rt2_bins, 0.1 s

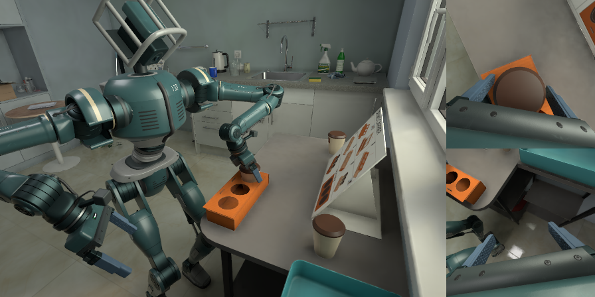R 397 -320 165, 32 47 -82, 83 -56 0, 110. L 334 218 77, 14 39 -91, 92 -39 -2, 103. Base. Camera 837 -448 589, -63 64 -44, 73 68 -5

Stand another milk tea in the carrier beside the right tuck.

0 128 128 128 128 128 128 1 127 124 137 128 128 128 4 128 128 128
